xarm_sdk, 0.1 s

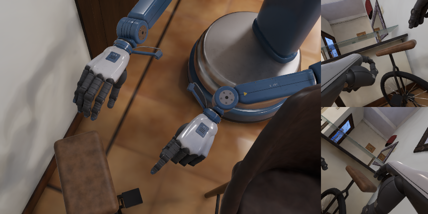R 842 245 735, 54 47 -70, 54 45 71, 110, tips 22 1 176, 29 133 178, 6 133 178, -17 133 172, -40 135 152. L 699 447 610, 63 9 -78, -60 -57 -55, 0, tips 46 -111 134, 41 -156 172, 8 -57 91, -14 -53 84, -31 -53 77. Camera 890 751 1708, -20 -40 -89, -91 41 2
right.set_servo_cartesian([842.2, 245.4, 735.0, 134.5, -0.4, 130.6])
right.set_gripper_position(688)
right.move_thumb(21.8, 1.2, 176.4)
right.move_index(29.3, 132.9, 177.9)
right.move_middle(5.9, 132.8, 177.8)
right.move_ring(-17.4, 133.3, 172.5)
right.move_little(-39.5, 134.7, 152.0)
left.set_servo_cartesian([699.1, 446.8, 610.4, -144.5, -17.7, -58.8])
left.set_gripper_position(0)
left.move_thumb(46.3, -111.1, 134.0)
left.move_index(40.9, -155.8, 172.1)
left.move_middle(7.7, -56.9, 90.6)
left.move_ring(-14.2, -53.0, 84.0)
left.move_little(-31.1, -53.0, 77.4)

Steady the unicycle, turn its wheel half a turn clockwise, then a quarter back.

right.set_servo_cartesian([842.4, 245.5, 735.5, 134.4, -0.4, 130.6])
right.set_gripper_position(689)
right.move_thumb(21.7, 0.8, 176.3)
right.move_index(29.4, 133.3, 177.8)
right.move_middle(5.8, 132.4, 177.8)
right.move_ring(-17.4, 133.1, 172.5)
right.move_little(-39.8, 134.8, 151.7)
left.set_servo_cartesian([699.0, 446.7, 591.8, -144.5, -17.7, -58.8])
left.move_thumb(46.3, -111.0, 134.0)
left.move_index(40.8, -155.6, 173.0)
left.move_middle(7.7, -56.6, 90.4)
left.move_ring(-14.3, -53.1, 83.7)
left.move_little(-30.9, -53.1, 77.4)
